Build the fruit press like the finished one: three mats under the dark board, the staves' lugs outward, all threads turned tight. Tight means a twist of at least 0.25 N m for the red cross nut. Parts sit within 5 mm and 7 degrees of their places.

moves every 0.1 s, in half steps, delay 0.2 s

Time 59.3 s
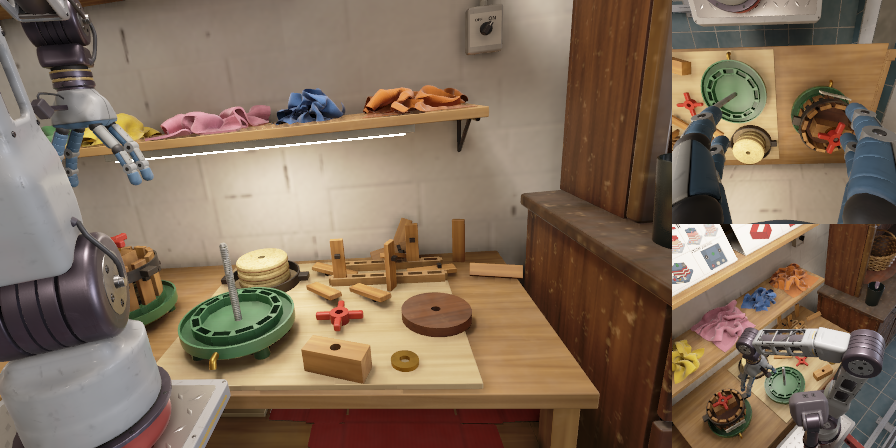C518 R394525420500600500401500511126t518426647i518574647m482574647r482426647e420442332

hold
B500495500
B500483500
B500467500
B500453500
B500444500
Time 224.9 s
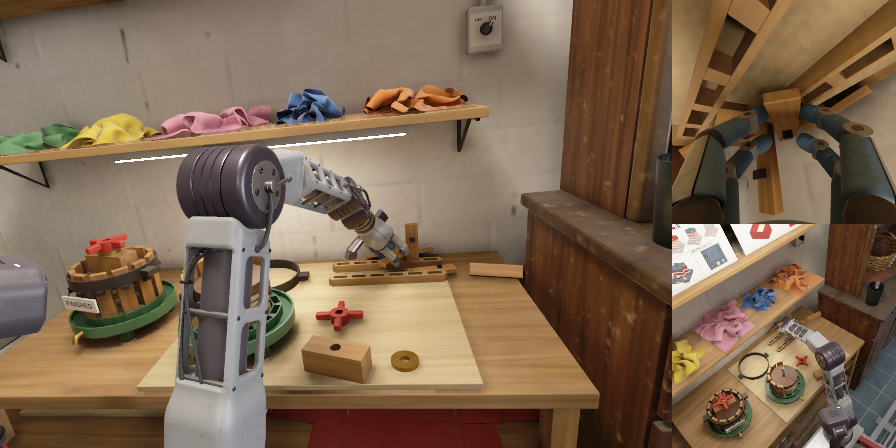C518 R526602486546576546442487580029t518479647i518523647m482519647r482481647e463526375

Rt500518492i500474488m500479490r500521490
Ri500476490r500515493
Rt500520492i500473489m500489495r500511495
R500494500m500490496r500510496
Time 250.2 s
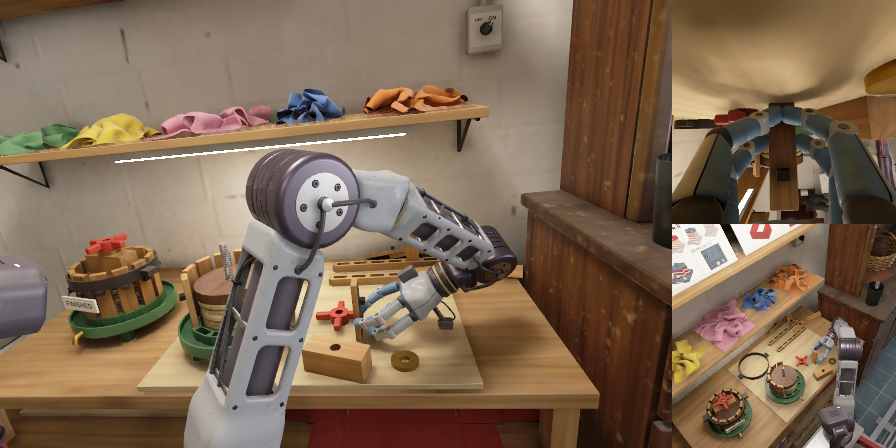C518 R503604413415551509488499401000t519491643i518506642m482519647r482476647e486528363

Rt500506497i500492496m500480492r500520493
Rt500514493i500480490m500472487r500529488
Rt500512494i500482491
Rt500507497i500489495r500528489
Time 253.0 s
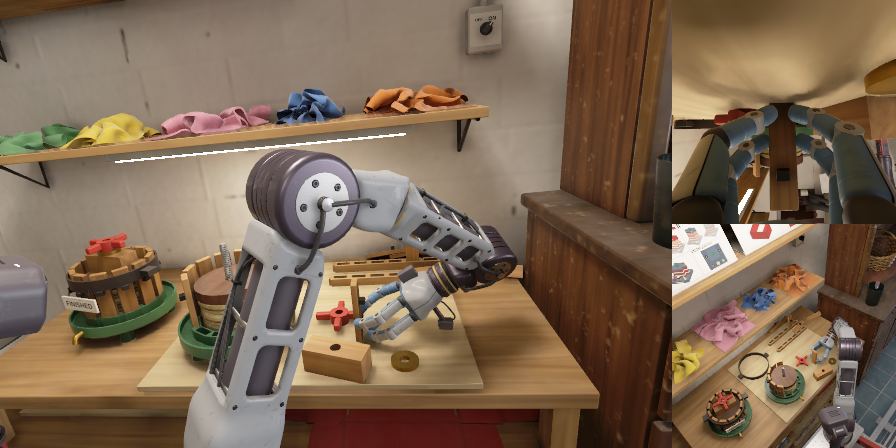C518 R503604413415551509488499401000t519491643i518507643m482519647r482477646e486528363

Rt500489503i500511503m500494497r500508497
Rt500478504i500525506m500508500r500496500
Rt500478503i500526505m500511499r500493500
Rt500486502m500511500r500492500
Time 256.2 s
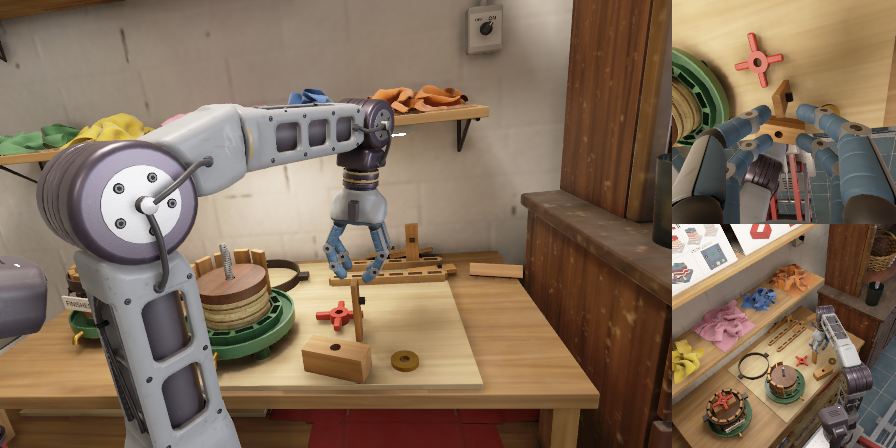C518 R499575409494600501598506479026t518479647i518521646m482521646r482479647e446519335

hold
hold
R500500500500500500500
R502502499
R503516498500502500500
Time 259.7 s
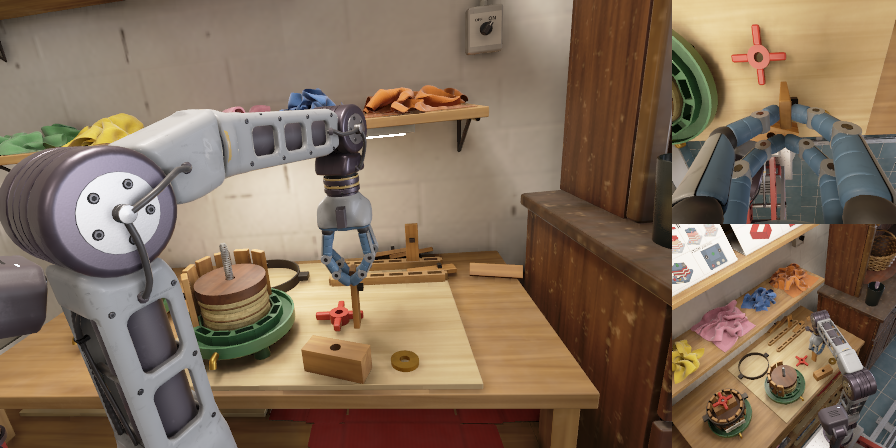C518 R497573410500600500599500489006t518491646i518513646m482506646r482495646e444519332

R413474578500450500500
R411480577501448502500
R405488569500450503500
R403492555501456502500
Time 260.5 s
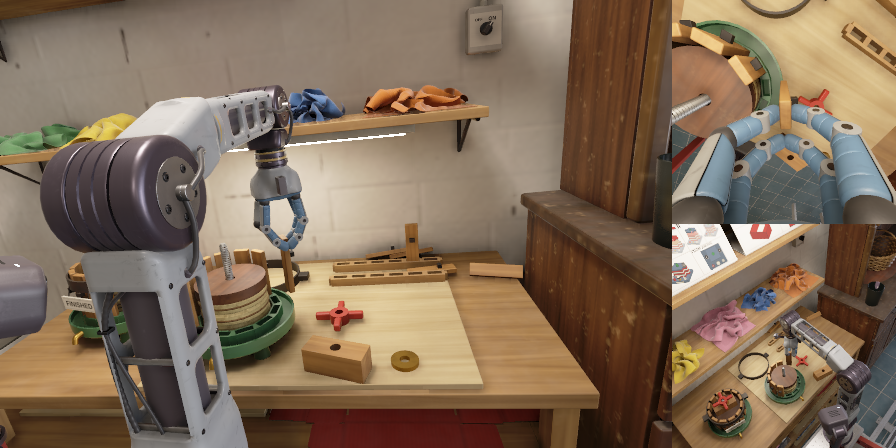C518 R464566430501600500591499541006t518491646i518513646m482506646r482495646e449519339

hold
R500500500
R498500501
R489502496499502498500
R480506490500504497500
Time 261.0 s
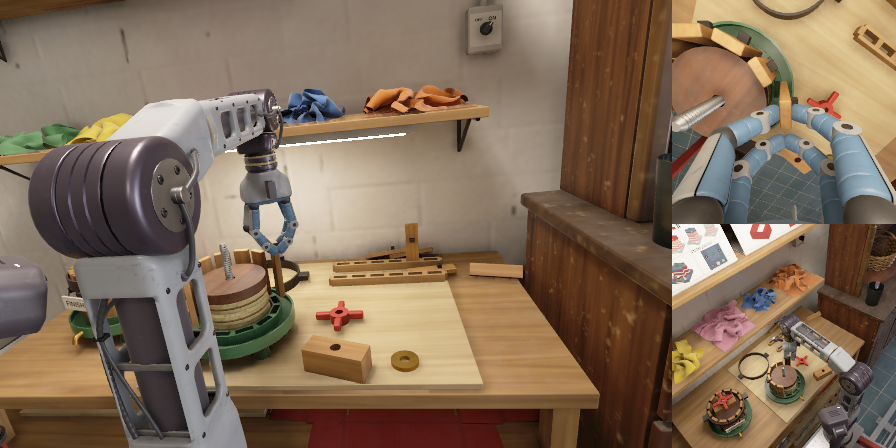C518 R462567429500600500591500541006t518491646i518513646m482506646r482495646e449519338

R480506490
R487504493
R495504497
R498506497
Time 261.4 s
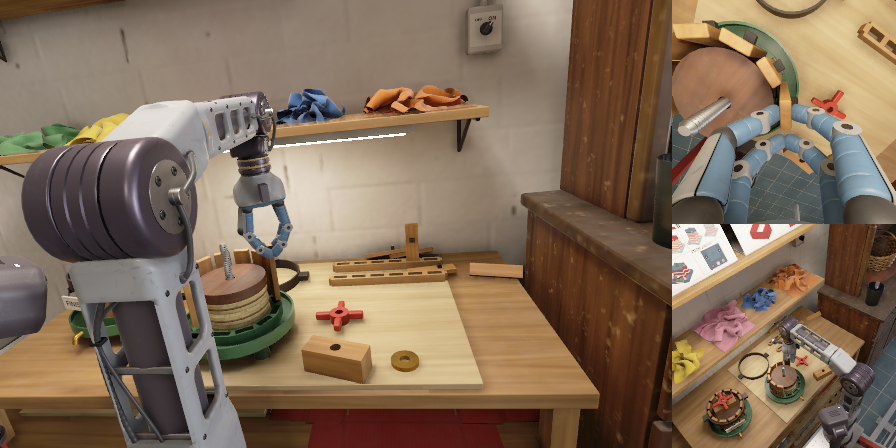C518 R459568428501600500592499539006t518491646i518513646m482506646r482495646e449519335

R500506500
R500506500
R500510500
R500516500
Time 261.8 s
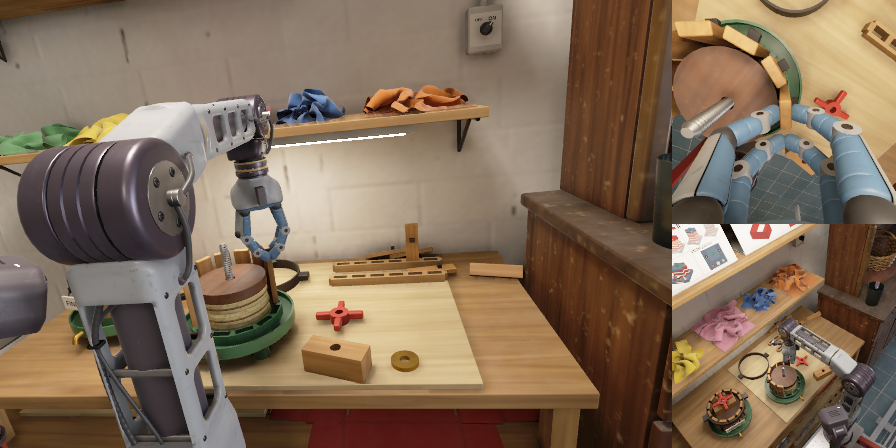C518 R458569427501600500592499539006t518491646i518513646m482506646r482495646e448519335

R500516500
R500516500499500498500
R500512500
R500508500
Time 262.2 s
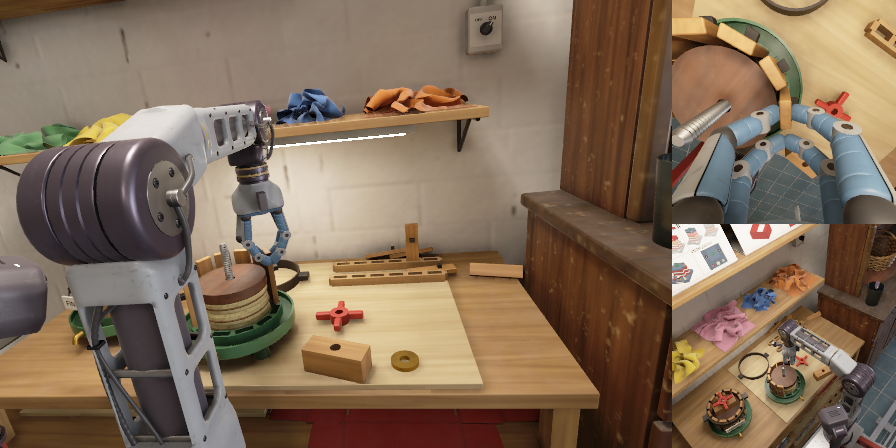C518 R458572427501600500592499539006t518491646i518513646m482506646r482495646e448519334

R500504500
hold
hold
hold
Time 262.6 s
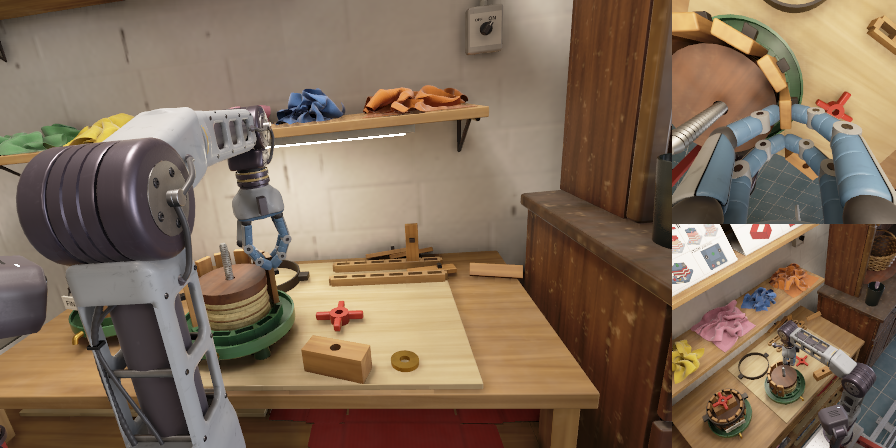C518 R458573427502600500592498539006t518491646i518513646m482506646r482495646e448519335

Rt500508497i500488495m500489495r500511495
Rt500501500i500499500m500499500r500501500
Rt500499500i500501500m500501500r500499500
hold
Rt500499499i500500499m500500499r500500499
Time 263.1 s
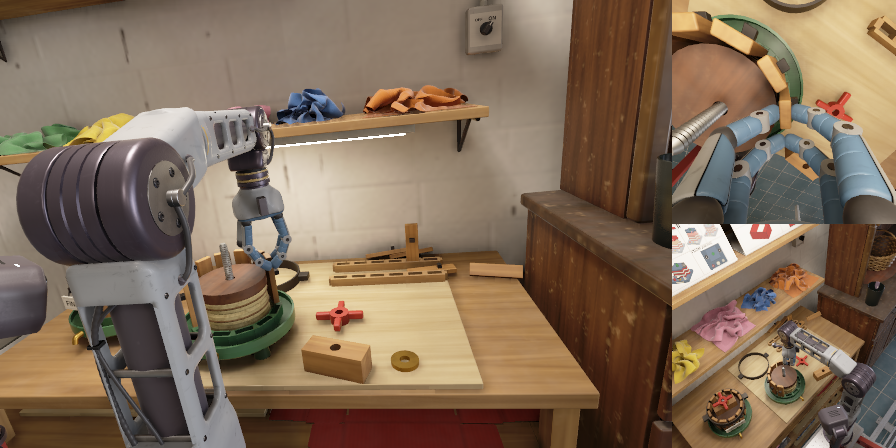C518 R458573427502600500592498539010t518489647i518515647m482507646r482493646e448519335

Ri500501499m500501499r500499499
Rt500495500i500505500m500505500r500496500
Rt500492500i500508500m500510500r500489500
Ri500506501m500510501r500489501
Rt500497501i500503501
Ri500499501
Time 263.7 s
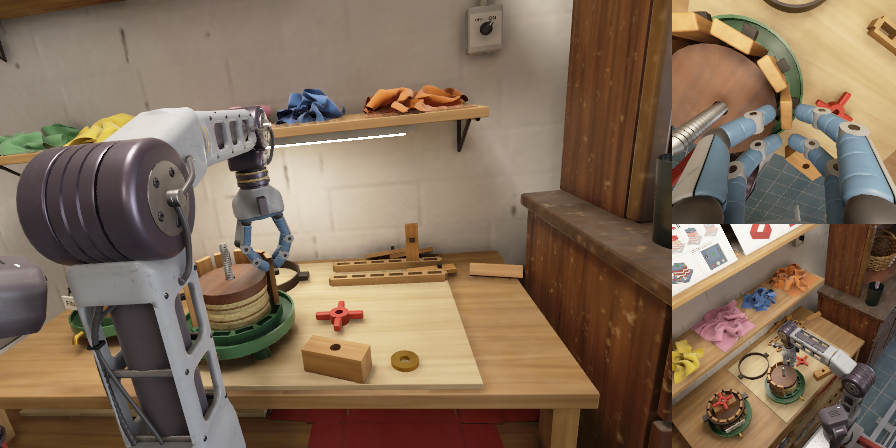C518 R458573427502600500592498539024t518482646i518521646m482515646r482485646e448519335

Ri500498500
R500492500i500497499
R500480500t500500499
R500472500
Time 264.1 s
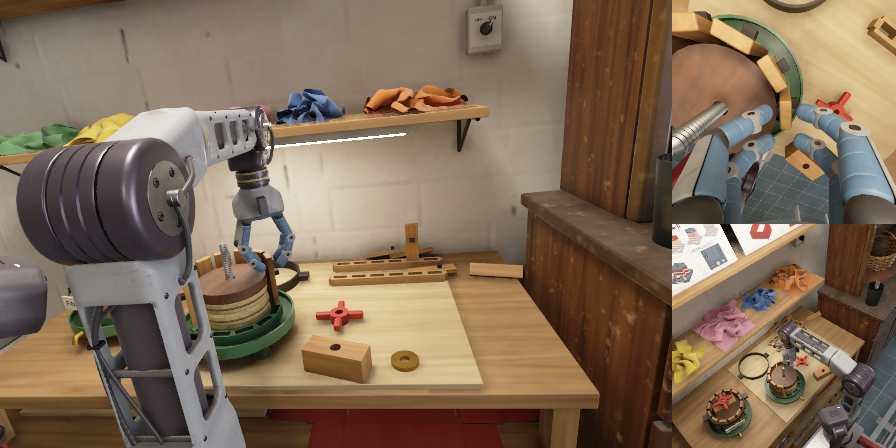C518 R458573427502600500592498539023t518481647i518520647m482518646r482482646e448519335

R500470500i500499500
R500478500
R500488500
hold
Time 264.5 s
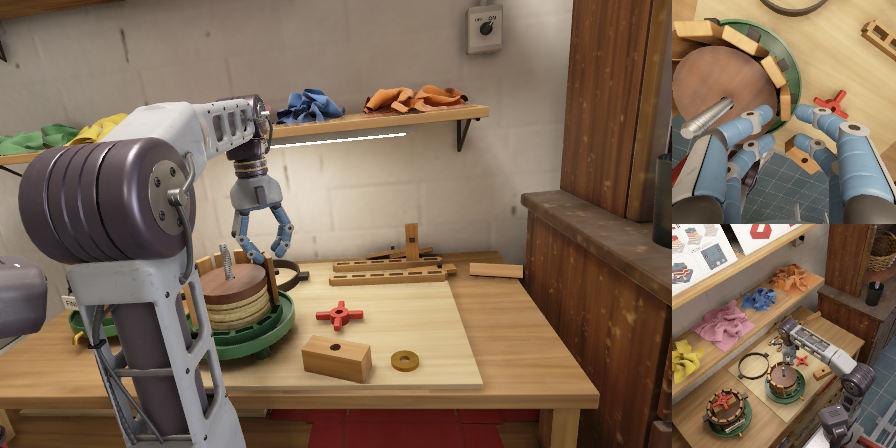C518 R458567427502600500592498539022t518481646i518519646m482518646r482482646e449519335

hold
hold
hold
hold
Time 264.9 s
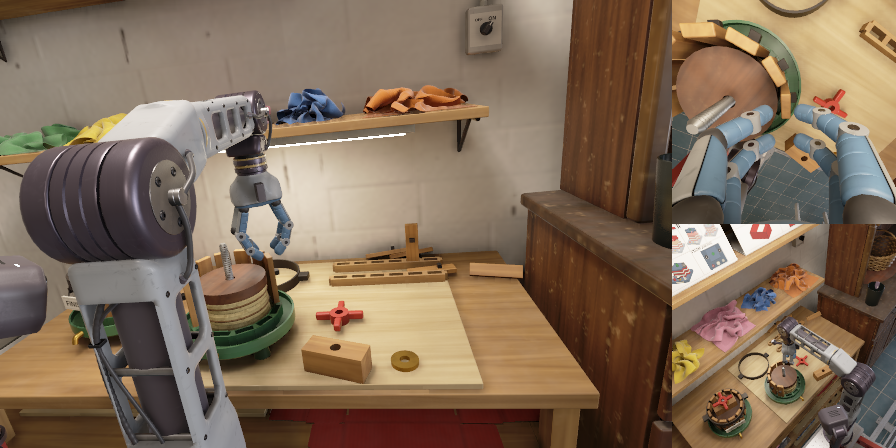C518 R458567427502600500592498539022t518481646i518519646m482518646r482482646e449519335

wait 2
R521494514507480499500t500496500i500504500m500504500r500495500
R544488527515460496500t500492500i500508500m500508500r500492500
R565484538521440494500t500490500i500510500m500510500r500490500
R576484545525428490500
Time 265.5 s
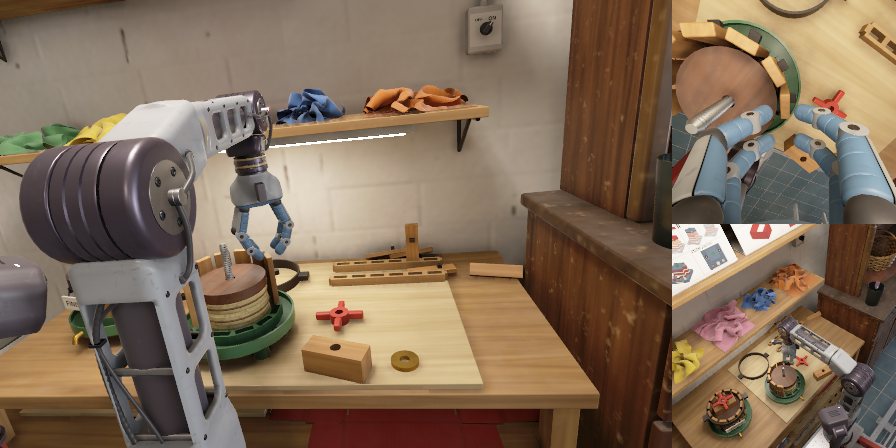C518 R461566429502600503588497547025t518479646i518520646m482520646r482480647e448519336

R585486550527420486500
R585490550529420482500
R587496554528420478500
R589502555527422473500
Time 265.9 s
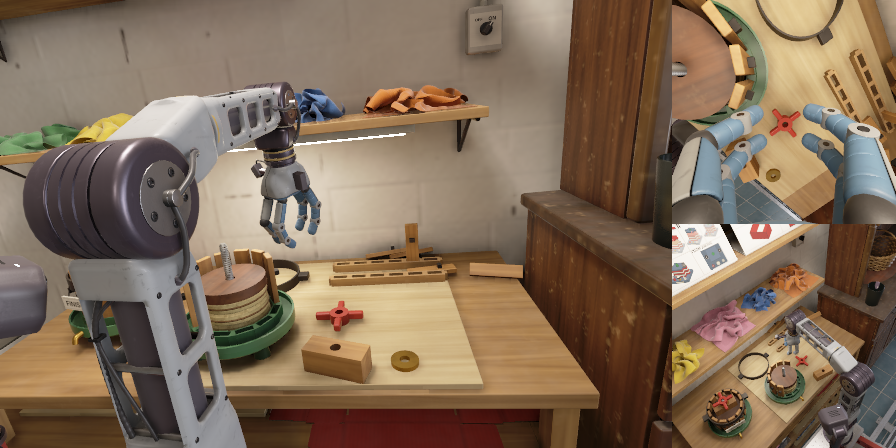C518 R476563439503598522554480582042t518471646i518529646m482529646r482471647e448519337

R590508557528422468500
R590512557529424465500
R591518558528426461500
R592520560528428458500
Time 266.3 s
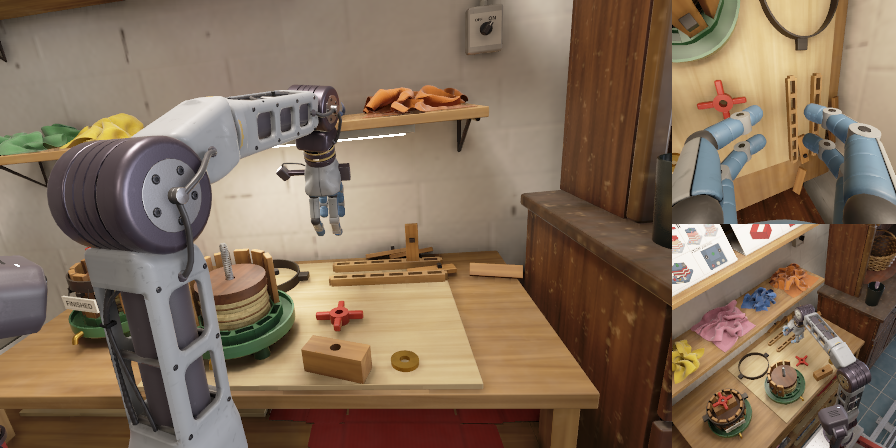C518 R494564451503591542499458591043t518471646i518529646m482529646r482471647e451519343

R591522561527430453500
R588524561526434449500
R587524559527436443500
R583524557526440439500
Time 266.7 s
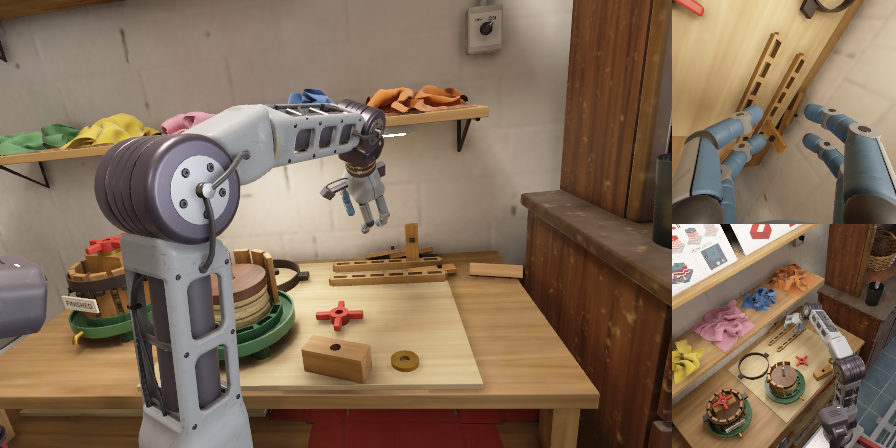C518 R513567464502581559444452567043t518471646i518529646m482529646r482471647e458520352

R580526557525444438500
R575526553523448439500
R563528545520458444500
R547526534516468455500
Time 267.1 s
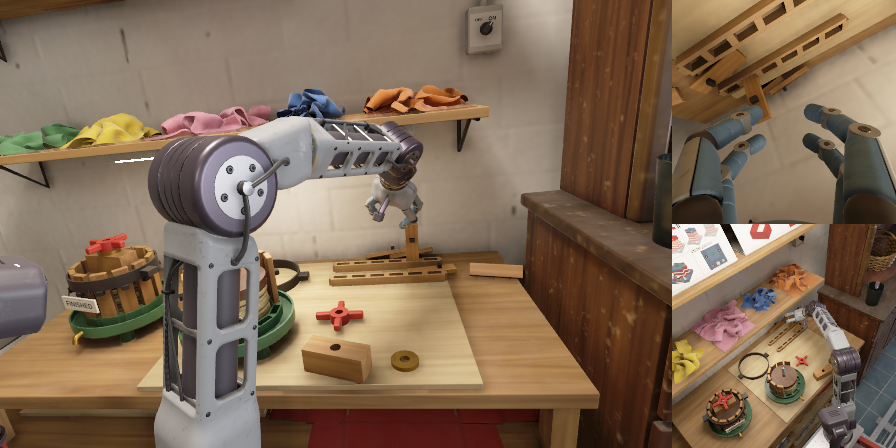C518 R530572476505567574408475529043t518471646i518529646m482529646r482471647e467522360

R526518520509482473500
R511508507
hold
hold
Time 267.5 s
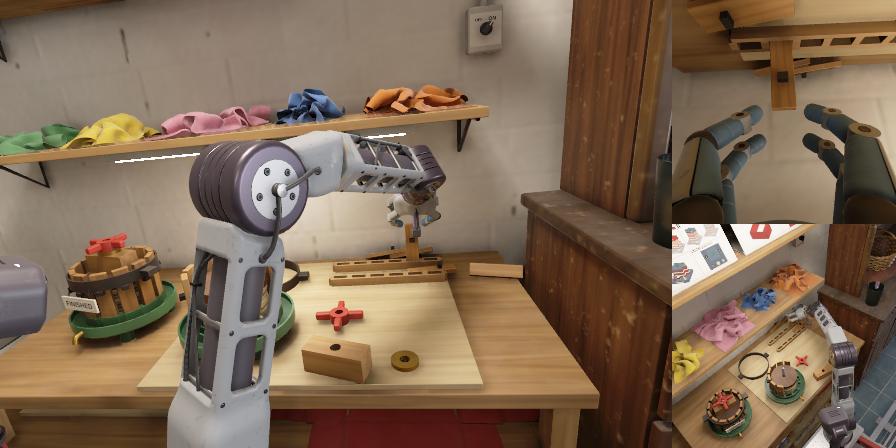C518 R538576482506559581400499509043t518471646i518529646m482529646r482471647e472524364

hold
hold
R497508515499504498500
R494516528497506500500
R496520534
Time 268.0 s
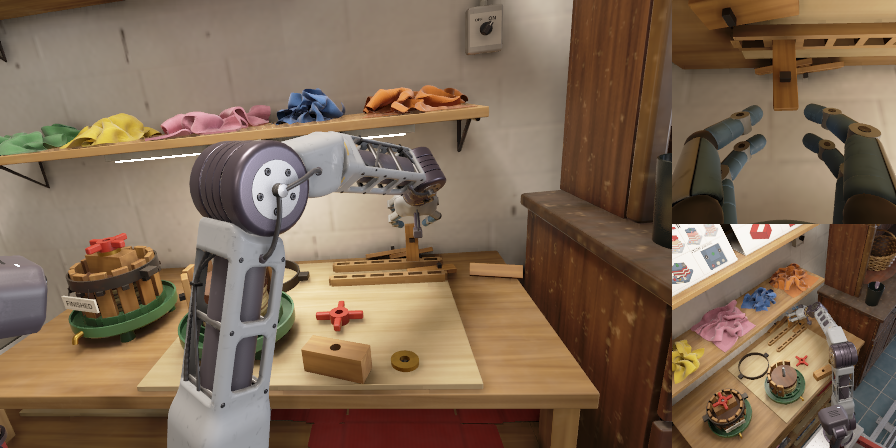C518 R538576482507558581400499509043t518471646i518529646m482529646r482471647e471524364

R501518527
R501512517
hold
R500500500
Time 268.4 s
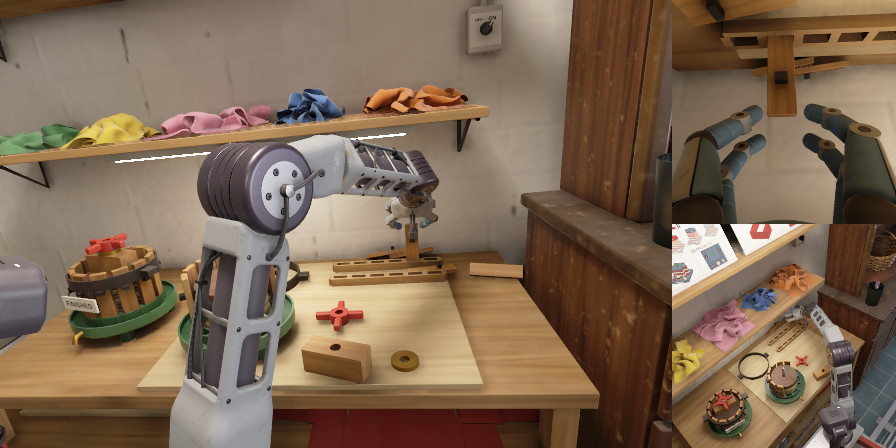C518 R537580489509559580401499511043t518471646i518529646m482529646r482471647e473525368

hold
Rt500501500i500499500m500499500r500502500
Rt500505500i500495500m500495500r500505500
Rt500508500i500492500m500492500r500508500
Rt500510500i500489500m500489500r500511500
Rt500511500i500488500m500489500r500511500
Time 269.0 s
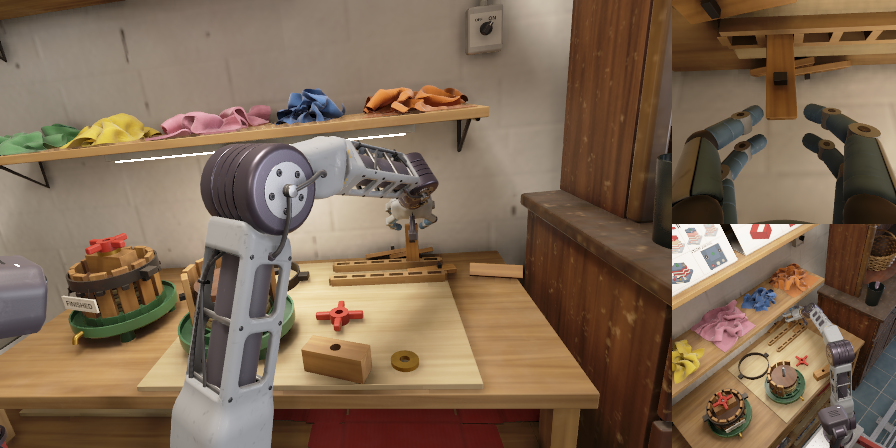C518 R537580489509559580401499511038t518473646i518527646m482527646r482474647e473525368

Rt500502500i500496499m500497499r500504499
Rt500507497i500487495m500491496r500509496
Rt500513494i500478490m500485492r500515492
Rt500515493i500478490m500484492r500516492
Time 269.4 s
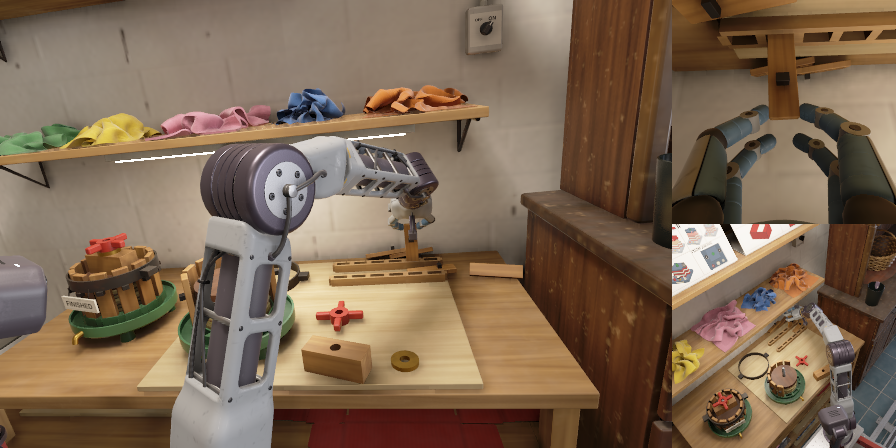C518 R537580489509559580401499511029t518478647i518523648m482517646r482484646e473525368

Rt500519493i500476490m500486494r500514494
R500496500i500477491m500492497r500508497
R500480500m500492498
R500464497500502500500t500518494
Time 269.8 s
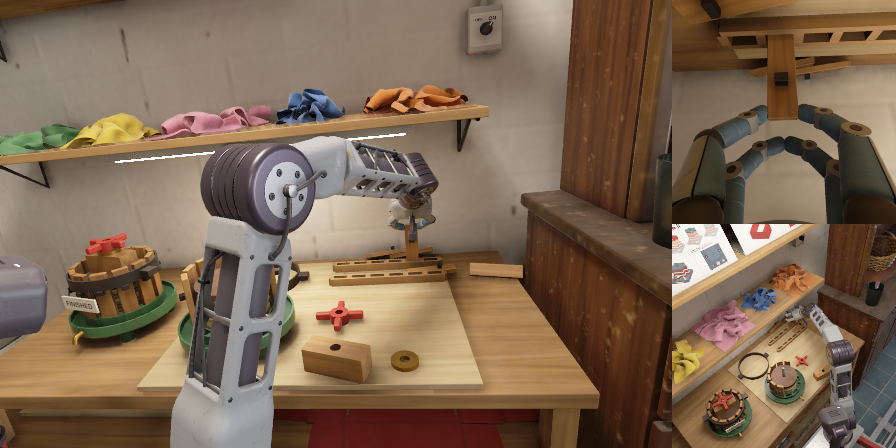C518 R537580489509559580401499511026t518478646i518521646m482506641r482494641e473525368

R496456485497510505500
R489462470493518511500
R481472449489532519500
R474486431484546525500
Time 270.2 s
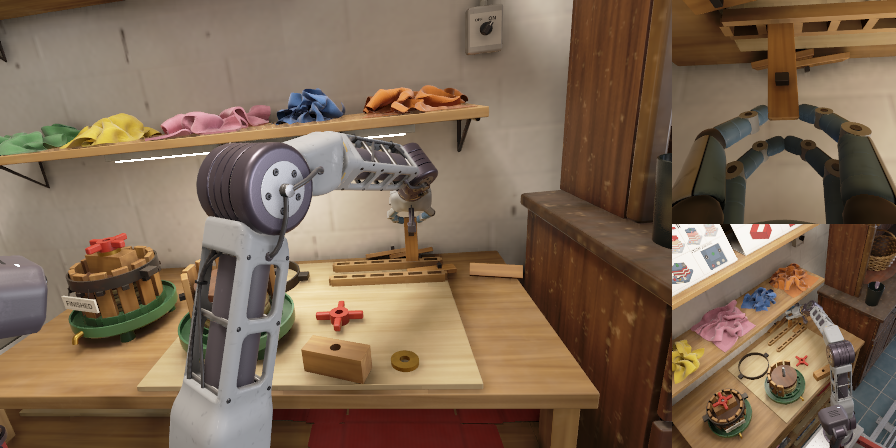C518 R537573487511561579401497516026t518479647i518521646m482506642r482494641e470524365

R471492421483554526500
R471496421483558524500
R473500423485558517500
R473502427485558514500
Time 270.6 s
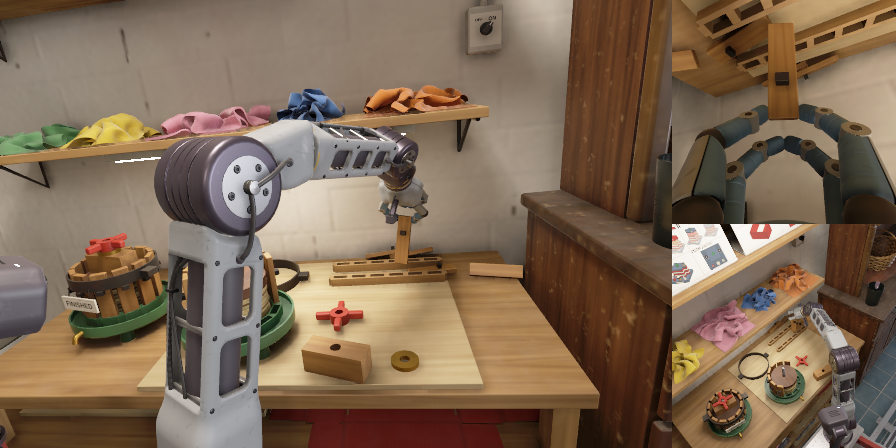C518 R533571472524571566413485547026t518479647i518521646m482506642r482494641e461520355

R473504430486558508500
R474506434488558504500
R472506435490556497500
R474506437489556493500
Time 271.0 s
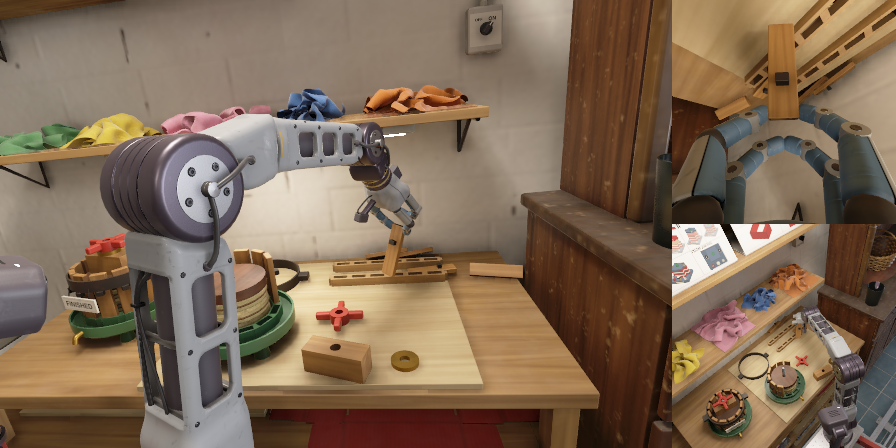C518 R528571457541579546440485579026t518479647i518521646m482506642r482494641e453519347

R472506438490554487500
R472506441491552482500
R470506442492548476500
R469508441492546473500
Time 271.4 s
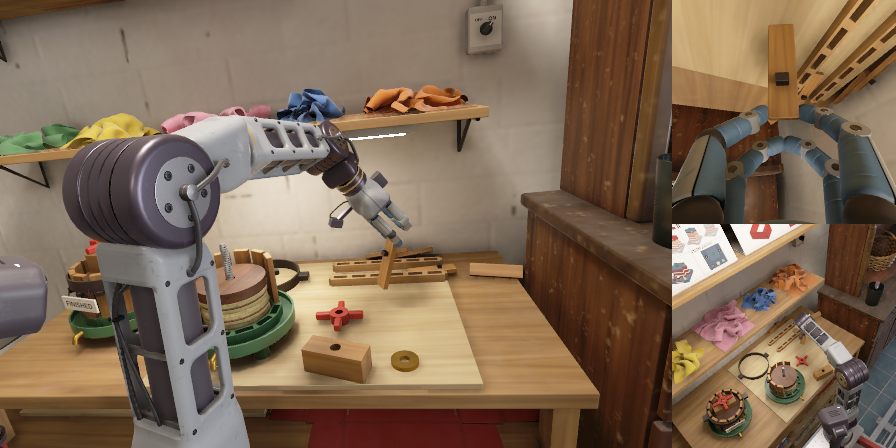C518 R523573443559577522473493596026t518479647i518521646m482506642r482494641e450519342

R469510443493542472500
R472514448496536472500
R480524465497524480500
R490532480499512488500
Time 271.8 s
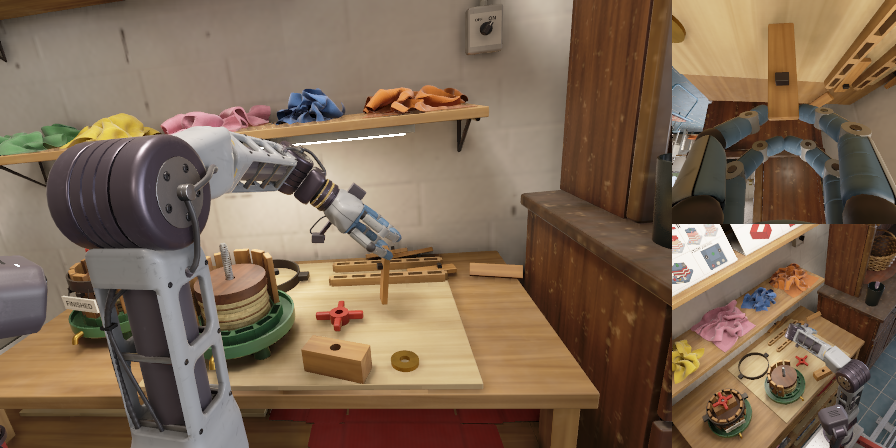C518 R517574431576565498503500600026t518479647i518521646m482506642r482494641e449519342

R495532494
R499524498500502500500
R500514500
hold
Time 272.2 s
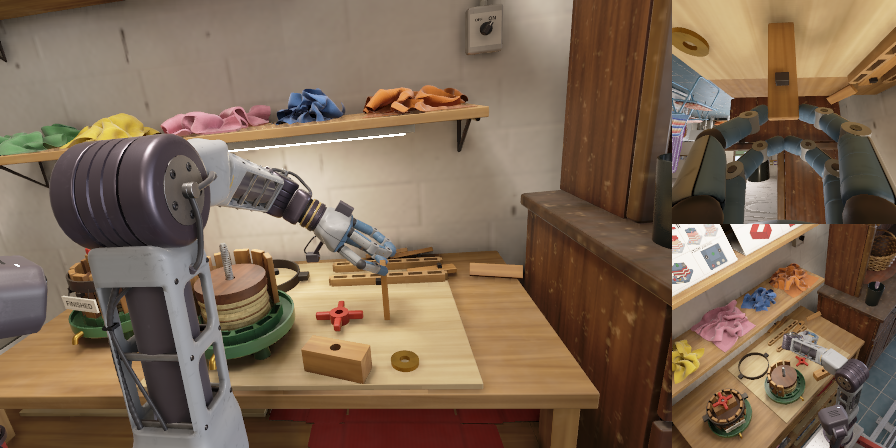C518 R515579427581559492511500599026t518479647i518521646m482506642r482494641e450519343

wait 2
Rt500509497i500488496m500496498r500504498
Rt500499500i500499500m500499500r500501500
Ri500501500m500501500r500499500
hold
Rt500500499i500501500m500501500r500499500
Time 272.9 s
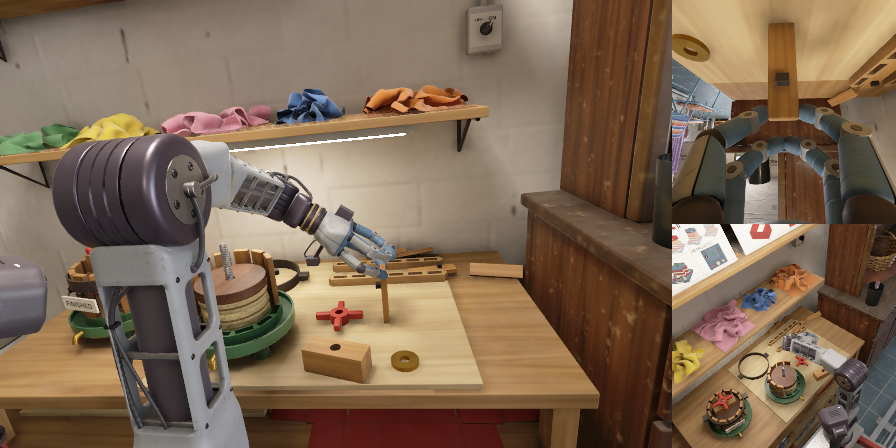C518 R515580427580559491511500599029t518477647i518522646m482506642r482493642e450519343

Rt500499500m500501500r500499500
Rt500495500i500504500m500505501r500495501
Rt500491500i500509500m500516503r500484503
Rt500493500i500507500m500518504r500483504
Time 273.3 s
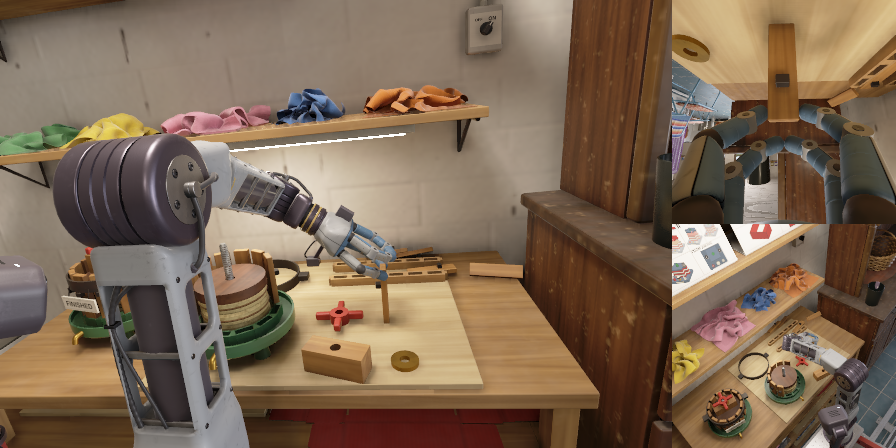C518 R515580427580559491511500599032t518476647i518523647m482508642r482492642e450519343

Rt500498500i500504500m500515503r500485503
Rt500502500i500499500m500509502
Rr500495501
R503500500501500507500i500499500
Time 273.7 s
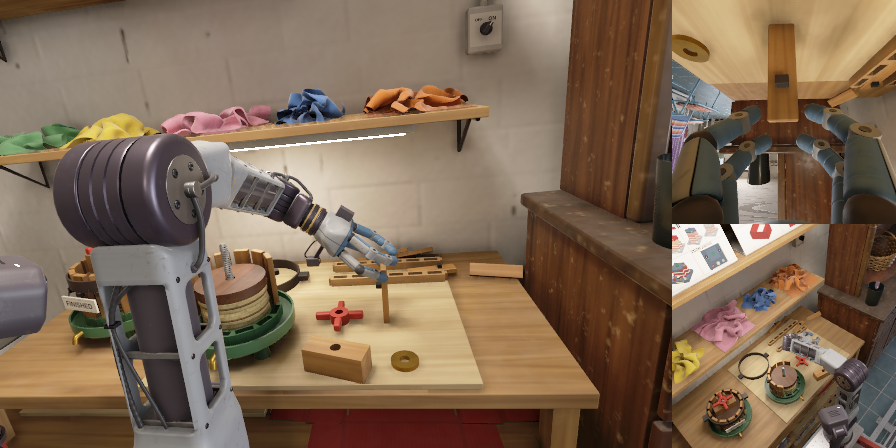C518 R515580427580559491511500599045t518469647i518530647m482525646r482475646e450519343

R506496501500498520500m500502500
R508494501503498533500
R510496500504500545500
R510498500506500546500
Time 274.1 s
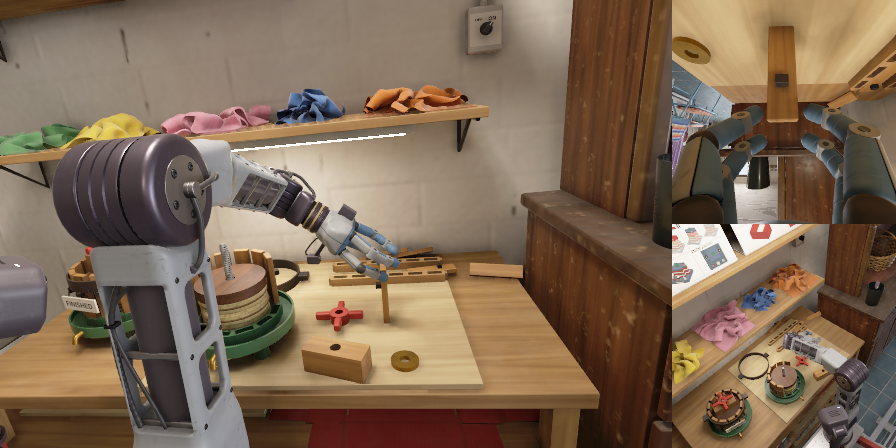C518 R516580427575566492510501599042t518471647i518529647m482528647r482472647e450519342

R510500500504500540500
R507500499504500528500
hold
hold
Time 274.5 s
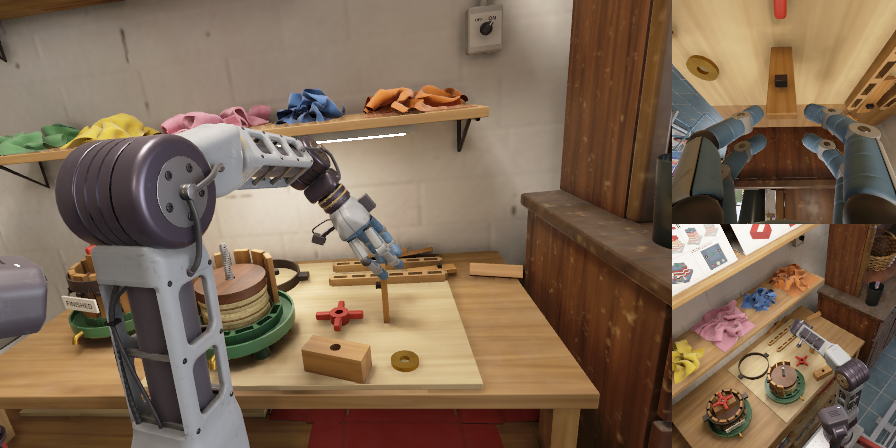C518 R517580427552585494510501599042t518471647i518529647m482529647r482471647e451519344

hold
R499500498501500502500
R498502497502500503500
R498502497502500503500
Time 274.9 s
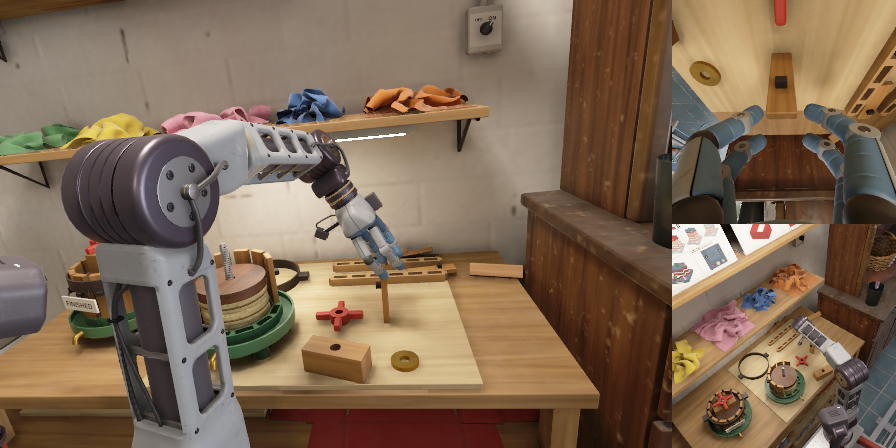C518 R517581427550587495510500599042t518471647i518529647m482529647r482471647e451519344

hold
R500500500
hold
hold
